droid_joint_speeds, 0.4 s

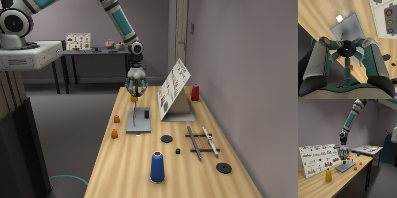R joints -18 50 101 0 29 104, 561 158 144, 0 -1 -100, 7 -100 1, 42, tips 0 -29 145, 28 -10 146, 17 22 145, -18 25 145, -30 -10 146. Torso joints 851. Base. Camera 592 -1009 589, 3 92 -39, 100 -4 -2

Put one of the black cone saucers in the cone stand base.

[-0.10, 0.15, -0.04, 0.00, -0.12, 0.09, 0.83, 0.000, 0.000, 0.000, 0.000, 0.000, 0.000, 0.000, 0.000, 0.000, 0.000, 0.000, 0.000, 0.000, 0.000, 0.000, 0.001, 0.000, 0.000, 0.000]
